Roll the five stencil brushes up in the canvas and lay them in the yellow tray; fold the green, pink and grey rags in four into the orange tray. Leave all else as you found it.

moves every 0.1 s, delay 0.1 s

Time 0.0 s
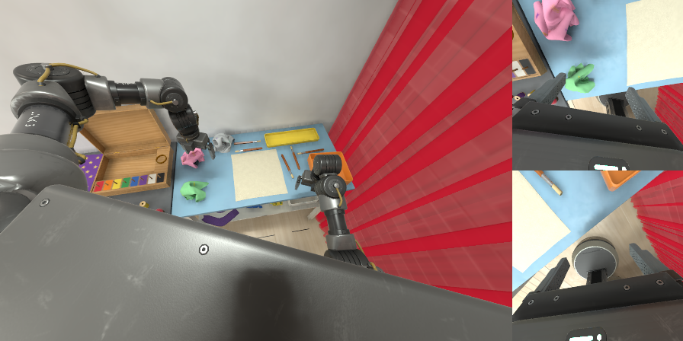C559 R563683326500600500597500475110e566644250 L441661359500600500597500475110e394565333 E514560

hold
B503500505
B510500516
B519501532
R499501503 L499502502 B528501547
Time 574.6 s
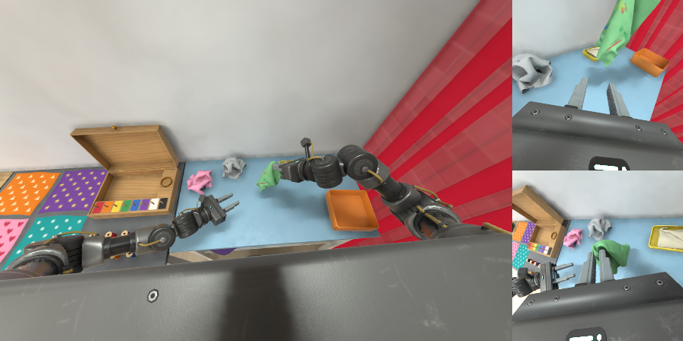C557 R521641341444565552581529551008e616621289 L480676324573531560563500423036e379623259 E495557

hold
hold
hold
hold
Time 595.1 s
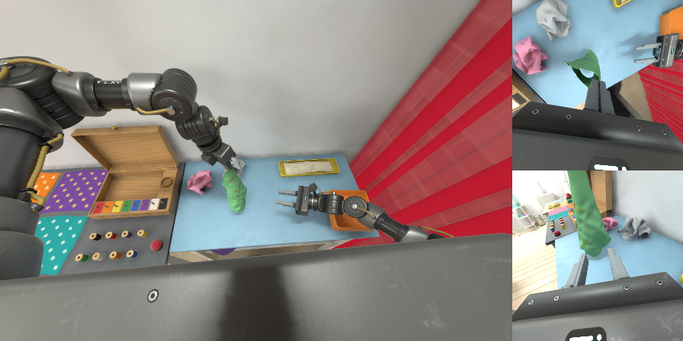C557 R525674324407526526527500596036e624628260 L479631332524597505579483442002e404552319 E495557

hold
hold
hold
hold
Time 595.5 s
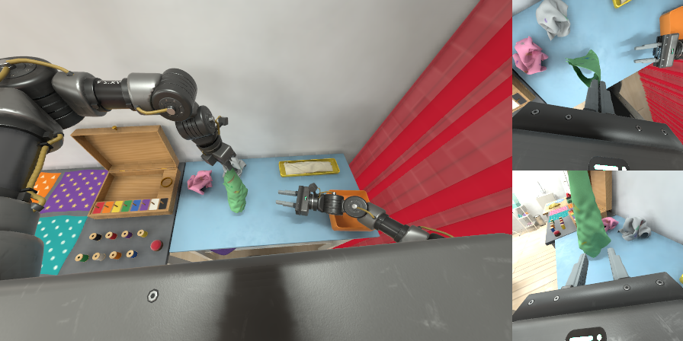C557 R525674324407526526527500596036e624628260 L479631332524597505579483442002e404552319 E495557

hold
hold
hold
hold
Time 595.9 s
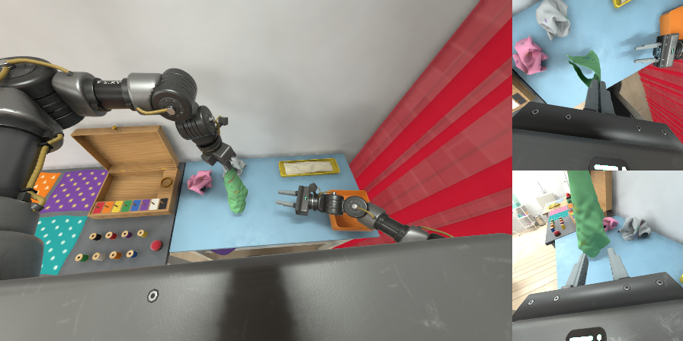C557 R525674324407526526527500596036e624628260 L479631332524597505579483442002e404552319 E495557

hold
hold
hold
hold
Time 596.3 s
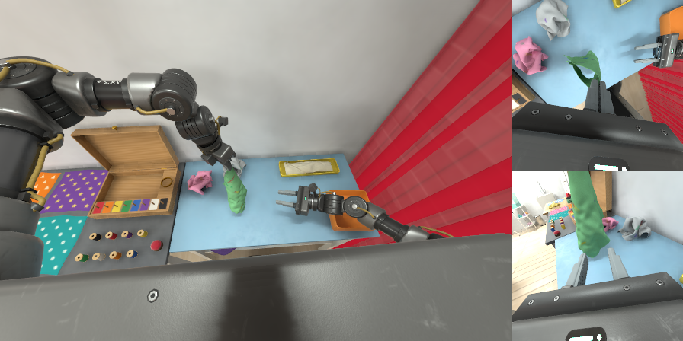C557 R525674324407526526527500596036e624628260 L479631332524597505579483442002e404552319 E495557

hold
hold
hold
hold
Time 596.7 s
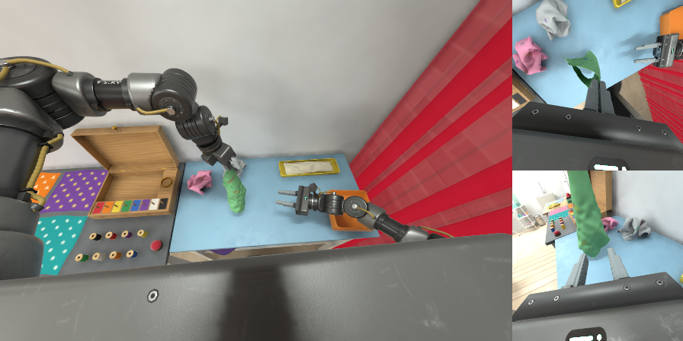C557 R525674324407526526527500596036e624628260 L479631332524597505579483442002e404552319 E495557

hold
hold
hold
hold
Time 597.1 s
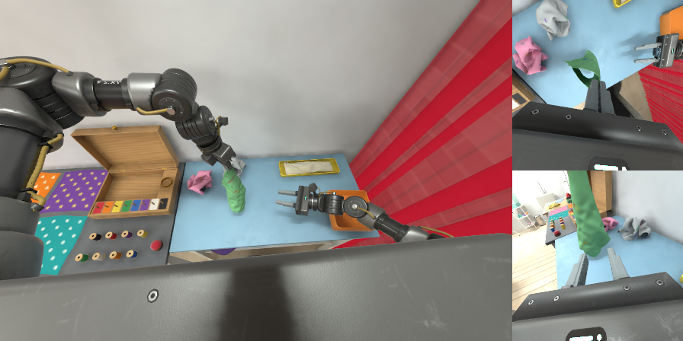C557 R525674324407526526527500596036e624628260 L479631332524597505579483442002e404552319 E495557

L500499500501501500500
hold
L500500500500502500500
L499500499500504500500
